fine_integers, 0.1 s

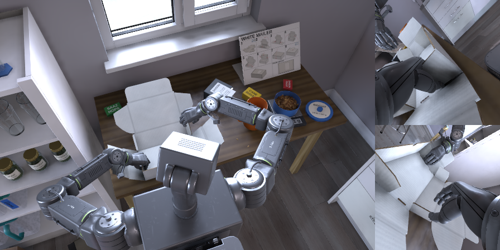R 549 -166 125, 30 3 -95, 2 100 4, 28, tips 12 19 104, 17 60 106, 3 60 105, -10 60 102, -23 62 92. L 448 94 18, 3 -7 -100, 0 100 -7, 0, tips 13 -32 105, 17 -41 105, 2 -43 104, -12 -44 104, -23 -39 91. Base. Camera -223 55 1261, 55 -15 -82, -31 -95 -3
54895,-16635,12541,320,28393,540,2783,1235,1933,10423,1737,5991,10564,349,5960,10482,-1013,5987,10246,-2283,6183,9168,44791,9428,1775,-33,31076,-1145,0,1271,-3231,10454,1721,-4106,10497,246,-4314,10432,-1190,-4374,10445,-2300,-3925,9128,0,0,0

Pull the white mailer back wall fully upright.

55090,-16633,12197,320,28412,539,2774,1249,1911,10425,1737,5791,10464,345,5967,10478,-1013,5887,10246,-2279,6180,9170,44995,9380,686,-101,31086,-1155,0,1634,-6435,8751,1605,-2507,9695,389,-3694,10098,-966,-3501,10051,-2298,-3929,9128,6,0,2
